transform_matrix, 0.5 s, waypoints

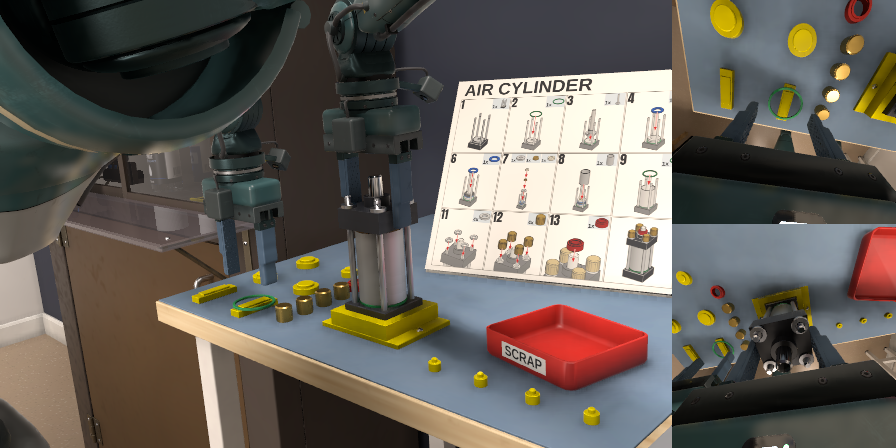R 448 30 138, 1 0 -100, 1 -100 0, 65. L 387 212 56, 0 1 -100, 1 -100 -1, 70. Base. Camera -113 -530 310, 65 73 -22, 73 -68 -8
right matrix: 1.000 0.010 0.009 0.448 0.010 -1.000 -0.001 0.030 0.009 0.001 -1.000 0.138; gripper: 0.065
left matrix: 1.000 0.013 0.003 0.387 0.013 -1.000 0.009 0.212 0.003 -0.009 -1.000 0.056; gripper: 0.070
base: 0.000 0.000 0.000

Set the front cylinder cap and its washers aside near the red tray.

right matrix: 1.000 0.010 0.009 0.448 0.010 -1.000 -0.002 0.030 0.009 0.002 -1.000 0.152; gripper: 0.059
left matrix: 1.000 0.013 0.002 0.387 0.013 -1.000 0.009 0.212 0.002 -0.009 -1.000 0.056
